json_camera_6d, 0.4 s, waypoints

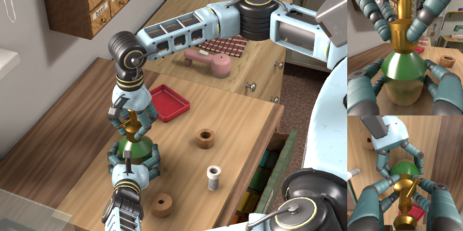R -93 30 1367, 2 75 66, -92 -25 31, 20, tips 20 -17 129, 19 19 130, -19 17 130, -19 -17 130. L -90 93 1413, 9 -53 84, 100 4 -8, 76, tips 19 44 131, 19 -48 131, -19 -47 131, -19 45 131. Camera 1073, -2 -75 -66
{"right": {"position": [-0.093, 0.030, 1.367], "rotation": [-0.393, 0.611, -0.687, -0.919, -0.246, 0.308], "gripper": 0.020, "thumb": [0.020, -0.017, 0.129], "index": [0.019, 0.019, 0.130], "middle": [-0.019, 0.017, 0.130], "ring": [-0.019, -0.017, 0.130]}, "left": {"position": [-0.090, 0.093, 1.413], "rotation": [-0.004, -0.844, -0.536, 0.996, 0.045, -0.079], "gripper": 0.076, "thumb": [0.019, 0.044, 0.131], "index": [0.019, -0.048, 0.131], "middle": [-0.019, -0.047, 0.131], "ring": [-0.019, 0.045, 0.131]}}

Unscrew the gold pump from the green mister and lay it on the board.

{"right": {"position": [-0.093, 0.028, 1.363], "rotation": [0.211, 0.642, -0.737, -0.977, 0.154, -0.147], "gripper": 0.005, "thumb": [0.018, 0.009, 0.115], "index": [0.019, -0.022, 0.102], "middle": [-0.019, -0.022, 0.103], "ring": [-0.019, 0.022, 0.104]}, "left": {"position": [-0.090, 0.093, 1.413], "rotation": [-0.006, -0.844, -0.537, 0.996, 0.044, -0.080], "gripper": 0.061, "thumb": [0.019, 0.009, 0.123], "index": [0.019, 0.007, 0.115], "middle": [-0.019, 0.008, 0.115], "ring": [-0.019, -0.007, 0.115]}}
